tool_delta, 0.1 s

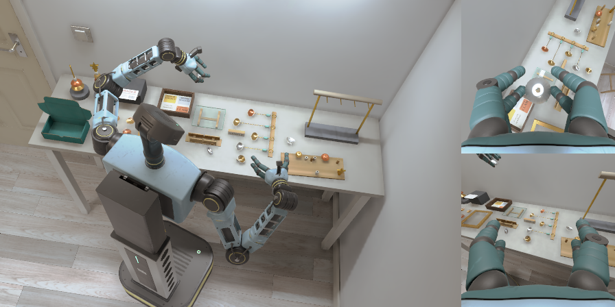R 238 1336 814, -15 34 93, 99 0 15, 112, tips 19 -66 131, 19 66 131, -19 66 131, -19 -66 131. L -39 1295 1219, 62 76 20, 30 0 -95, 38, tips 19 27 131, 19 -27 131, -19 -28 131, -19 28 131. Base. Camera 1608, 5 85 53, 100 -6 0

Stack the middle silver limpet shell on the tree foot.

R500499499500500500500i500500500m500500500 L499500499500500500500t500500500i500500500m500510498r500490498 B488559535
